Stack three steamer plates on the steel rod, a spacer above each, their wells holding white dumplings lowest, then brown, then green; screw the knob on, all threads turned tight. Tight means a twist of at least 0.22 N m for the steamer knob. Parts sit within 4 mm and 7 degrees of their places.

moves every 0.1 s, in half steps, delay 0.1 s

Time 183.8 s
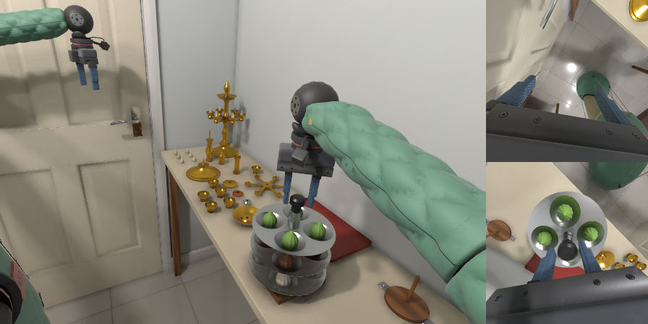C523 R535576375500600500400500501042e560549254 L360542500500600500573500432110e251517443

hold
R500498498
R500498498
hold
R499498496500500500460
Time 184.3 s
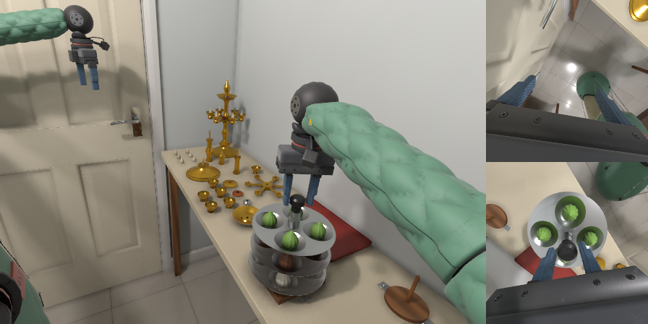C523 R535576375500600500400500496042e560549254 L360542500500600500573500432110e251517443

R499498496500500500460
R500498498500500500460
R502498498500500500490
R502498498500506500490
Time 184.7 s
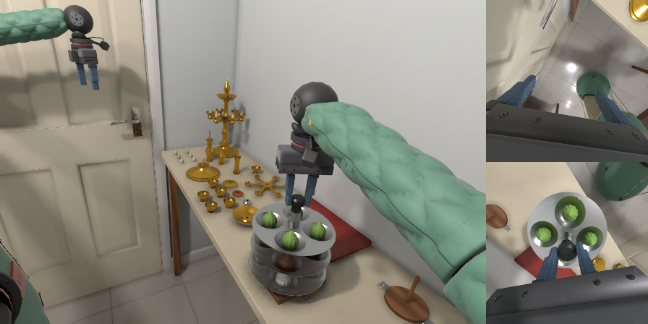C523 R534576375500600500400500496032e560549254 L360542500500600500573500432110e251517443

R502498498500542500490
R502498498500582500500e497486505
R502498498500606500500
R502498498500612500500e496484501
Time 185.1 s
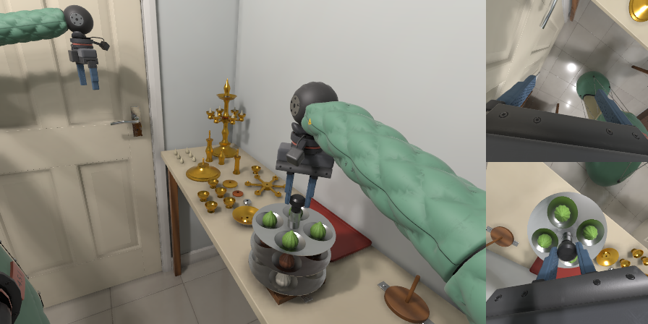C523 R534576375500600500411500545032e559547254 L360542500500600500573500432110e251517443

R502498498502610500500
R502498498502612500500e496484501
R502498498500614500500
R502498498500614500500e496482501
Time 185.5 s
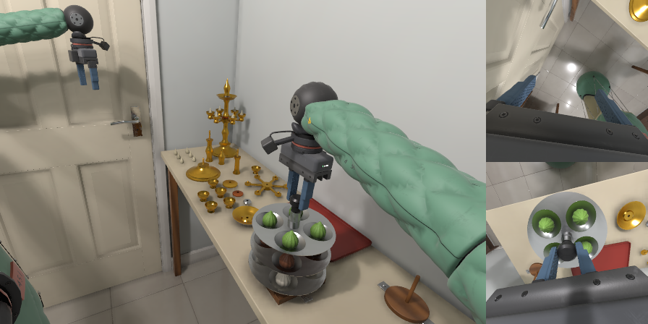C523 R534576375500600500472500596032e558544253 L360542500500600500573500432110e251517443

R502498498502610500500
R502498498502610500500e494484501
R502498498500612500500
R502498498500612500500e494480503
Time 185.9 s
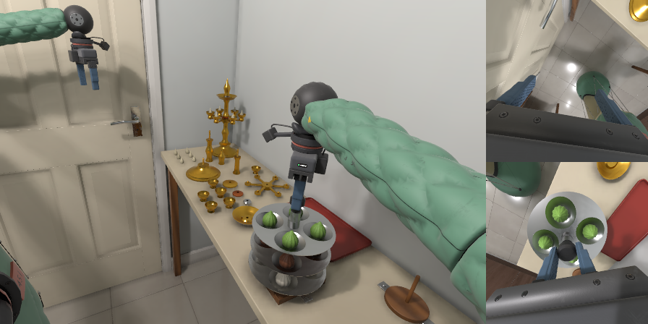C523 R534576375500600500550500586032e557541252 L360542500500600500573500432110e251517443

R502498498502612500500
R501498496500612500500
R501498496500612500500e494482503
R501498496500610498500
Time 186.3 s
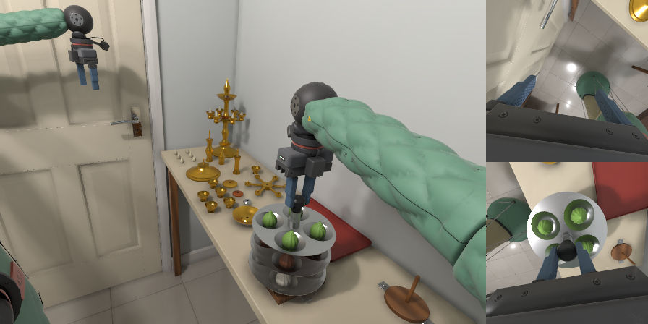C523 R534577375500600500598500522032e556537251 L360542500500600500573500432110e251517443

R501498496500610500500e492478503
R501498496500612500500
R501498496500608498500e493480505
R501498496500610500500
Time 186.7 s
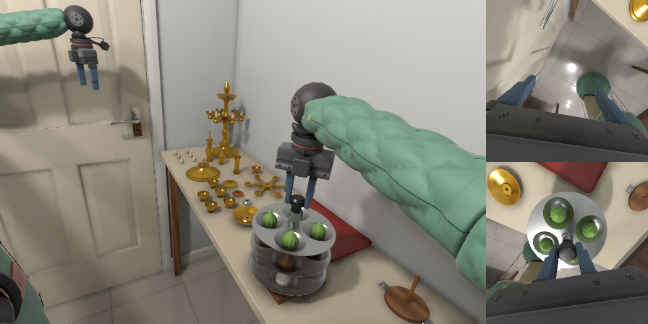C523 R534577375500600500583500444032e554533250 L360542500500600500573500432110e251517443

R501498496500610500500e493478505
R501498496500610500500
R502498498500610500500e491474506
R502498498500612500500
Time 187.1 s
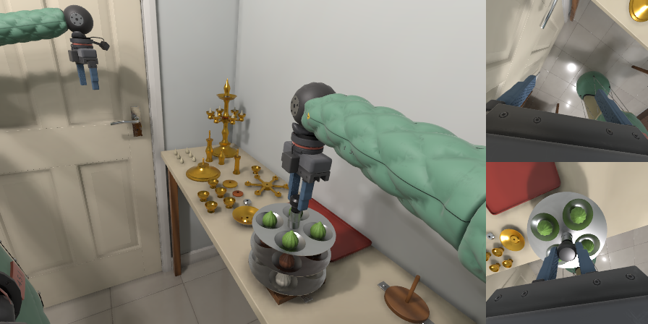C523 R535577375500600500516500401032e552529249 L360542500500600500573500432110e251517443

R499498496500612500500e491474506
R501498496500614500500
R502498498500616500500e489472506
R502498498500616500500
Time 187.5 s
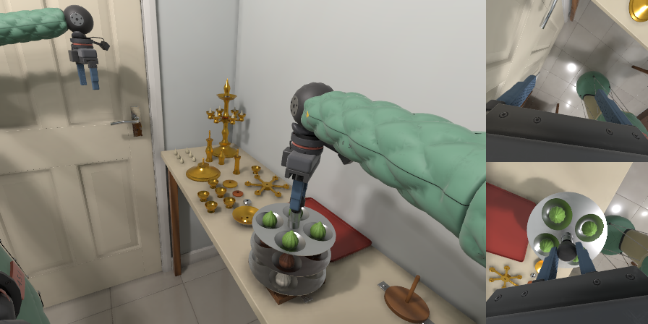C523 R535577375500600500437500422032e550523249 L360542500500600500573500432110e251517443

R502498498500614500500e487470506
R502498498500584500500
R502498498500536500500
hold
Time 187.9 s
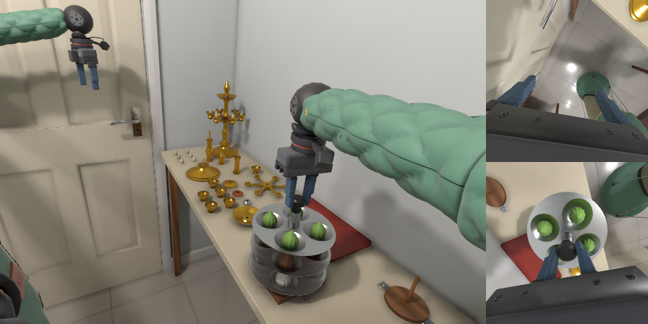C523 R535577375500600500405500470032e547519249 L360542500500600500573500432110e251517443

hold
R502498498500500500510
hold
hold
hold
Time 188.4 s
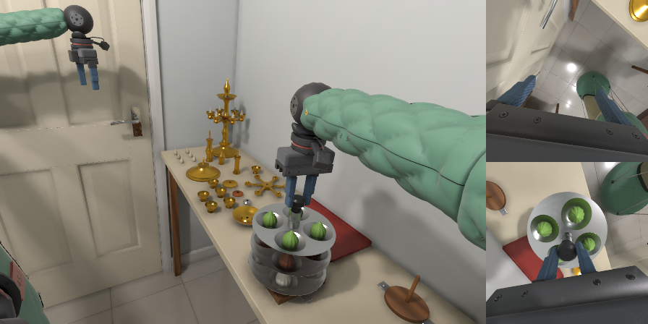C523 R535577375500600500404500471042e547519249 L360542500500600500573500432110e251517443

R499498496500484500500
R497496496500442500500
R499498496500404500500e514522510
R501498496500388500500
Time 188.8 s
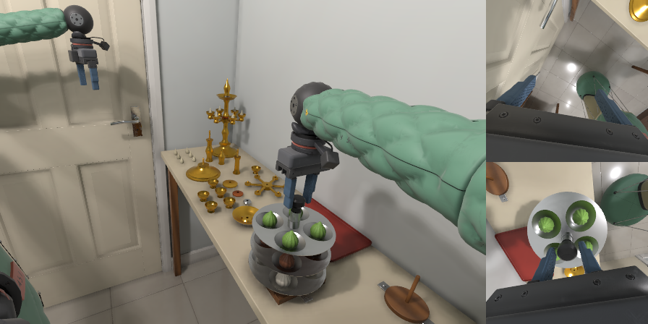C523 R535577375500600500423500436042e549522249 L360542500500600500573500432110e251517443

R500498498500386500500e514524510
R500500498500388500500
R500498498500388500500e512520512
R499498496500388500500
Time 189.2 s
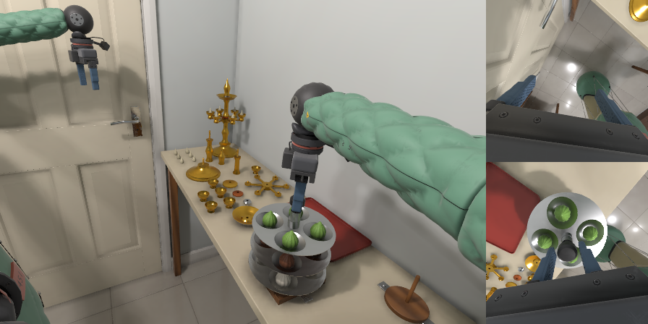C523 R535577375500600500496500400042e551527250 L360542500500600500573500432110e251517443

R499498496500390500500e512520508
R499498496500388500500
R500498498500390500500e512522510
R502498498500390500500
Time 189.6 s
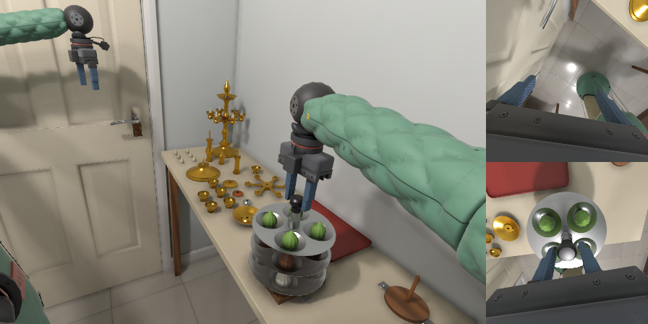C523 R535577375500600500571500429042e554532250 L360542500500600500573500432110e251517443

R501498496500392500500e510518508
R499498496500390502500
R499498496500388500500e508516509
R500500498500392500500
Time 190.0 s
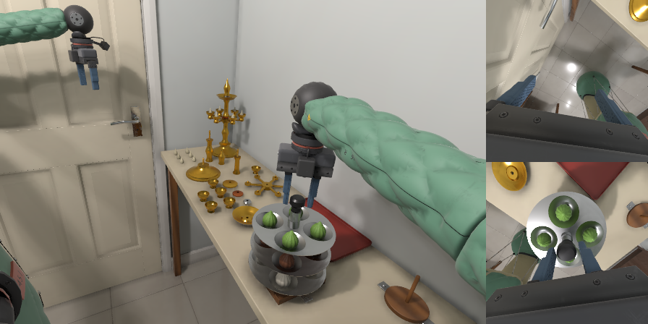C523 R535577375500600500600500503042e555536251 L360542500500600500573500432110e251517443

R500498498500390500500e508516511
R500498498500388500500
R501498496500390500500e508516509
R501498496500390500500
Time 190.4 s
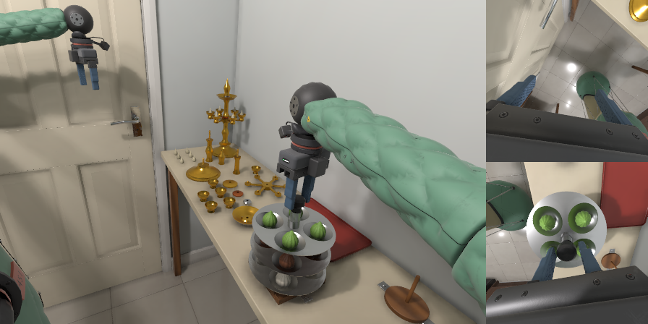C523 R535577375501600500566500575042e557540252 L360542500500600500573500432110e251517443

R499498496500392500500e508516509
R500498498500390500500
R500498498500388500500e506514511
R499498496500388500500
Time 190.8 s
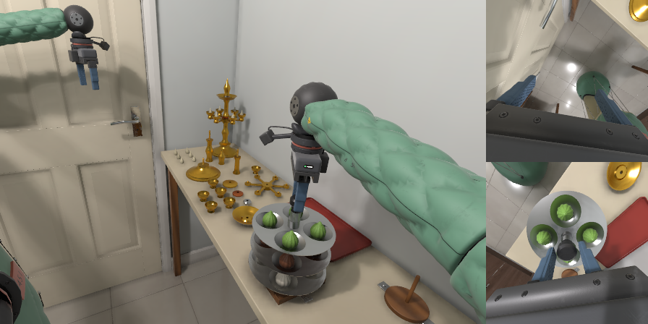C523 R535577375501600500490500600042e558543252 L360542500500600500573500432110e251517443

R499496496500390500500e506516511
R500498498500390500500
R500498498500392500500e506514513
R502498498500392500500
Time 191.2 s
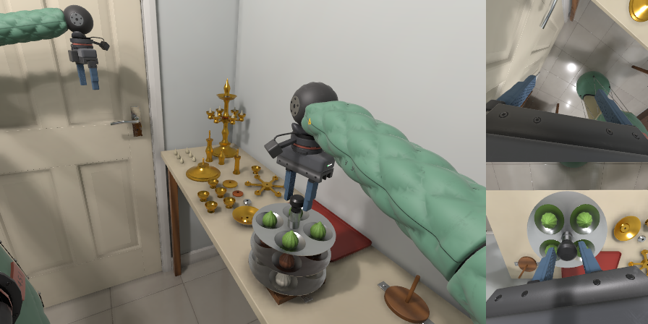C523 R535577375500600501421500562042e559547253 L360542500500600500573500432110e251517443

R499498496500388500500e506514511
R499500496500396500500
R499498496500436500500
R500498498500476500500
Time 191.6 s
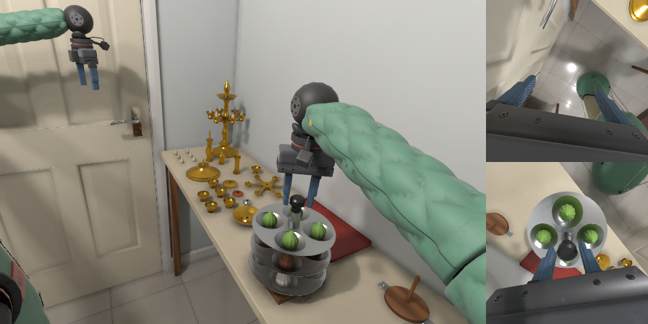C523 R535577375500600500400500497042e560550254 L360542500500600500573500432110e251517443

R500498498
hold
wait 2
R499498496500500500460
R499498496500500500460
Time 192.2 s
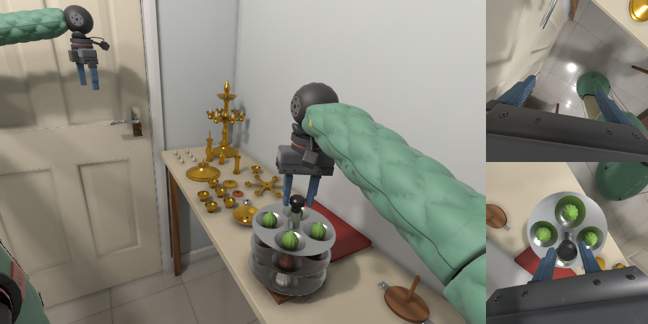C523 R535577375500600500400500496042e560550254 L360542500500600500573500432110e251517443

R502498498500500500460
R502498498
R502498498500524500500e499492504
R502498498500568500500
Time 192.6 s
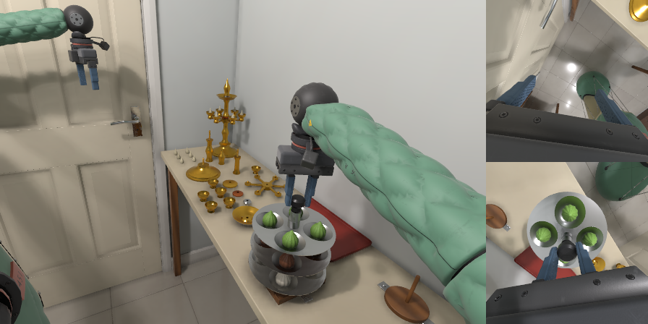C523 R534577375500600500400500497032e560549254 L360542500500600500573500432110e251517443

R502498498500600500500e497484505
R502498498500610500500
R502498498500612500500e496484503
R502498498500610500500
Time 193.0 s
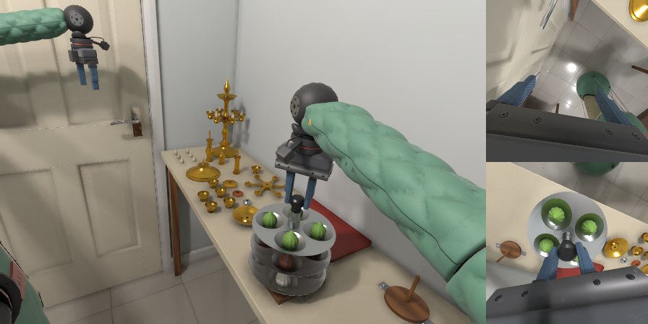C523 R534577375500600500423500564032e559546253 L360542500500600500573500432110e251517443

R502498498500610500500e496484503
R502498498500610500500
R502498498500610500500e496484503
R502498498500614500500
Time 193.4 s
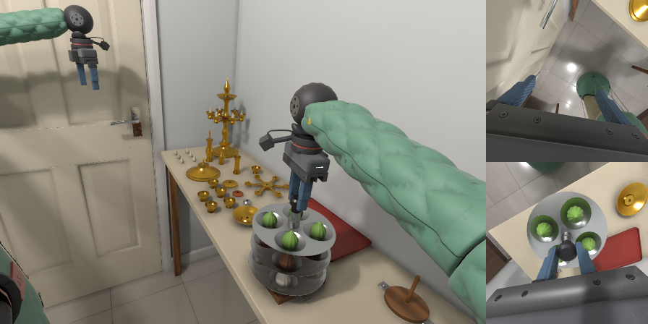C523 R534577375500600500493500600032e558543252 L360542500500600500573500432110e251517443

R502498498500614500500e496484501
R501498496500612500500
R501498496500610500500e494480501
R501498496500612500500
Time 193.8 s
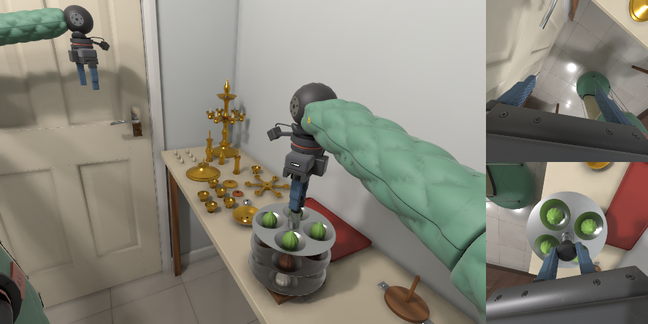C523 R534577375500600500568500573032e557539252 L360542500500600500573500432110e251517443

R501498496500612500500e494482503
R501498496500610500500
R501498496500610500500e494480503
R501498496500610500500
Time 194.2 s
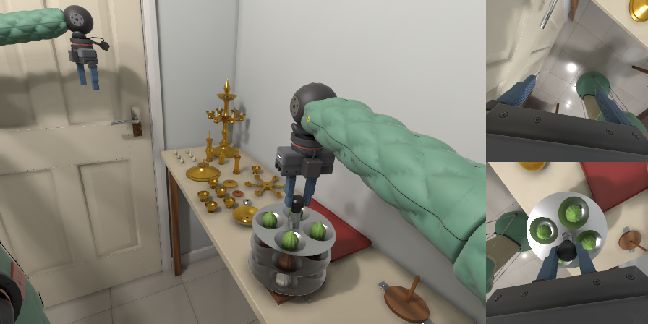C523 R534577375500600500600500500032e555536251 L360542500500600500573500432110e251517443

R501498496500612500500e492478503
R501498496500612500500
R501498496500612500500e493478505
R501498496500612500500
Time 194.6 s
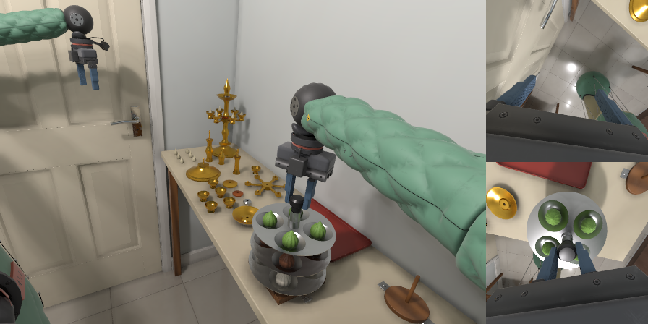C523 R535577375500600500568500427032e553532250 L360542500500600500573500432110e251517443

R499498496500610500500e492478503
R500498498500610500500
R499498496500612500500e491474506
R501498496500610500500
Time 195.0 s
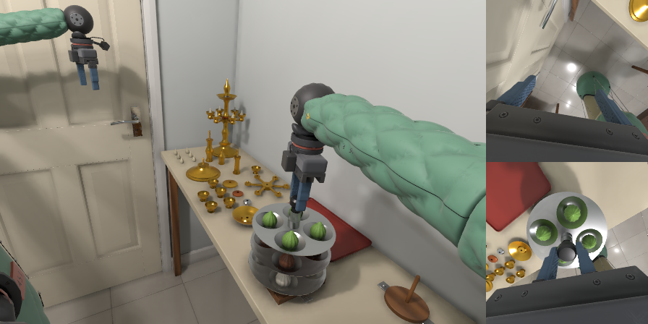C523 R535577375500600500492500400032e551527249 L360542500500600500573500432110e251517443

R502498498500612500500e489474506
R502498498500614500500
R502498498500616500500e487470506
R502498498500600500500
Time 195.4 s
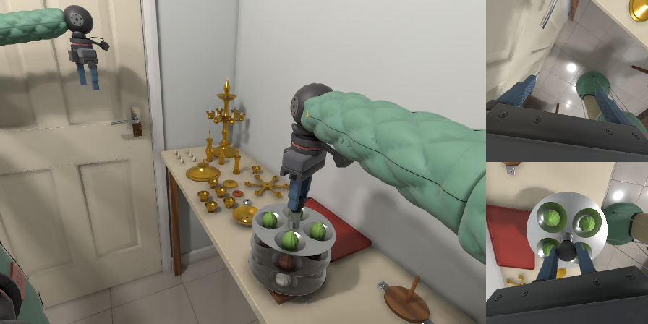C523 R535577375500600500421500439032e549522249 L360542500500600500573500432110e251517443

R502498498500556500500
hold
R502498498500502500500
hold
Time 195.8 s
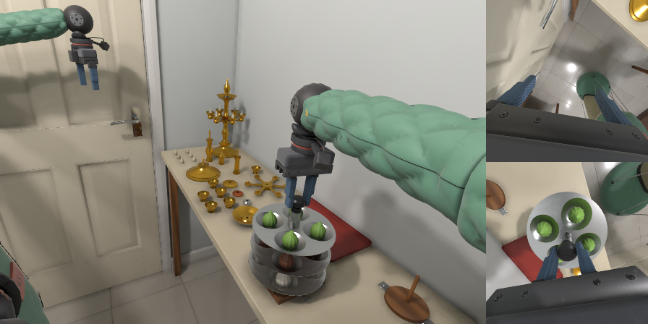C523 R535577375500600500405500470032e548520249 L360542500500600500573500432110e251517443

hold
R502498498500498500510
hold
hold
hold
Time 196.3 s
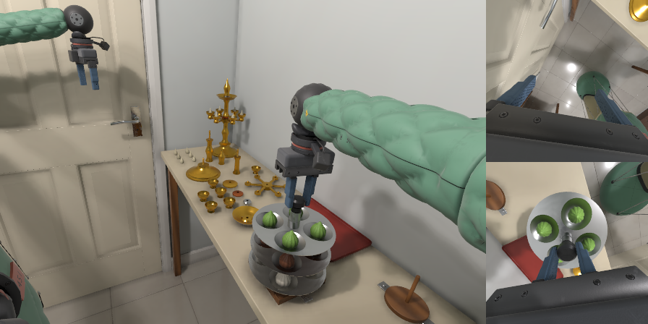C523 R535577375500600500404500470042e548520249 L360542500500600500573500432110e251517443

R499496496500482500500
R497496496500438500500e510512508
R499498496500402500500
R499500496500384500500e516526509
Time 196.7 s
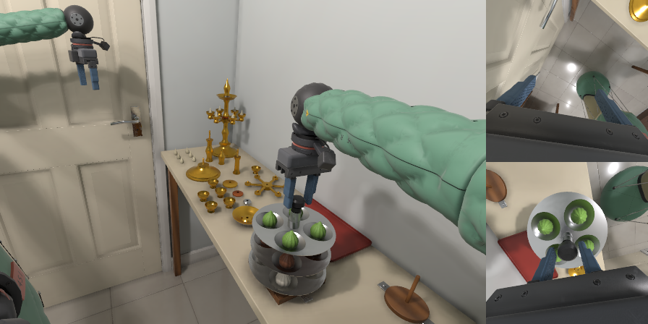C523 R535577375500600500418500443042e549523249 L360542500500600500573500432110e251517443

R500500498502386500500
R500496498502388500500e512522510
R501498496500386500500
R499498496500390500500e512520510
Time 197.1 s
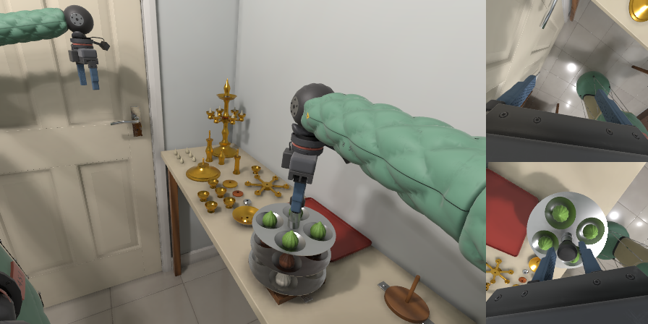C523 R535577375500600500488500401042e552528249 L360542500500600500573500432110e251517443

R500498498500390500500
R500498498500390500500e512522510
R501500496500392500500
R499498496500390500500e510518508
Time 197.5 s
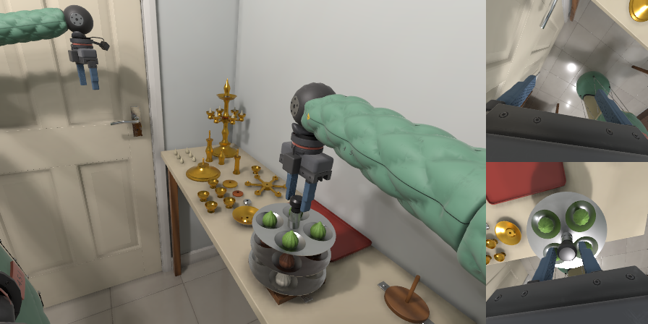C523 R535577375500600500564500423042e554533250 L360542500500600500573500432110e251517443

R500496498500390500500
R500498498500388500500e508514511
R499498496500392500500
R499498496500388500500e508516509
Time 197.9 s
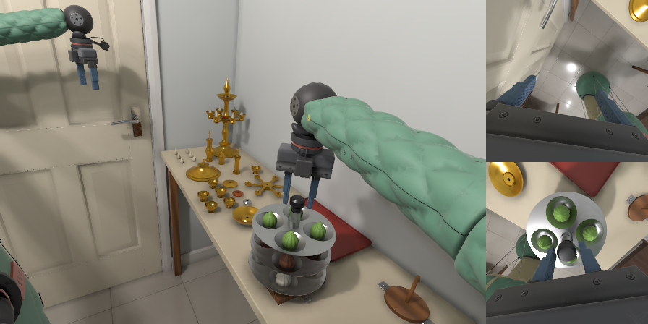C523 R535577375500600500600500494042e555536251 L360542500500600500573500432110e251517443

R502498498500388500500
R502498498500390500500
R499500496500392502500e508518509
R499500496500390502500
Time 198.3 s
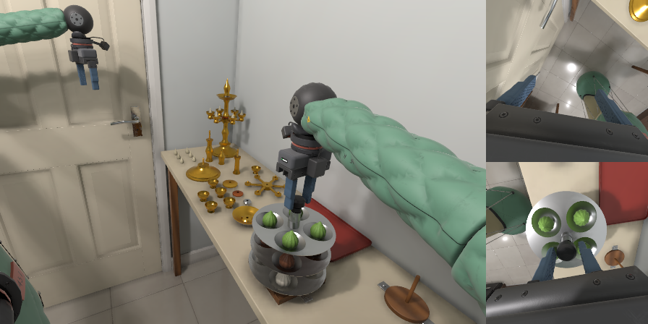C523 R535577375501600500572500569042e557540252 L360542500500600500573500432110e251517443

R499496496500390500500e508516509
R500498498500388500500
R500498498500390500500e507514507
R501500496500390500500
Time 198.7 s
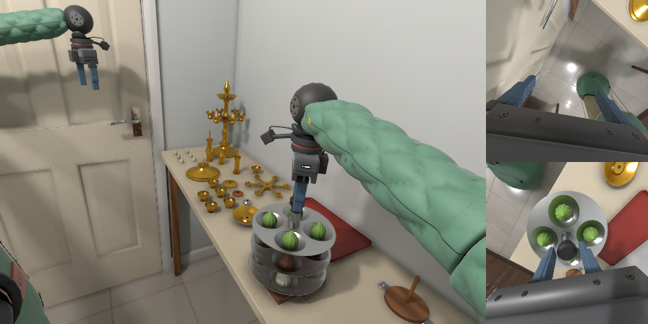C523 R535577375500600500498500600042e558544253 L360542500500600500573500432110e251517443

R499496496500392500500e506514509
R500498498500390500500
R500498498500390500500e506514511
R500498498500388500500
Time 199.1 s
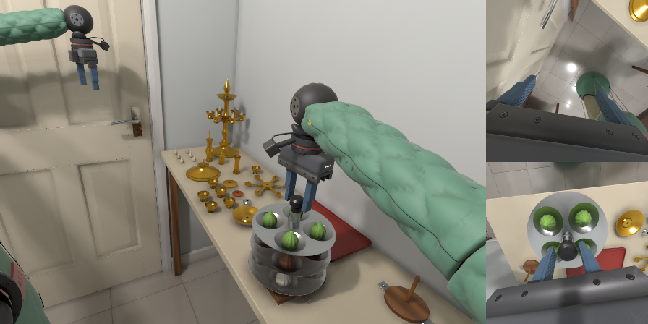C523 R535577375500600500426500568042e559547253 L360542500500600500573500432110e251518443

R499498496500388500500e506514511
R501498496500400500500
R500498498500440500500
R500498498500480500500
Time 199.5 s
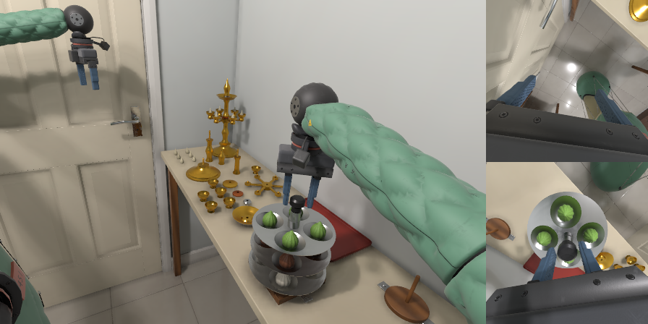C523 R535577375500600500400500499042e560550254 L360542500500600500573500432110e251517443

hold
hold
R499498496500500500460
R499498496500500500460
R500498498500500500460
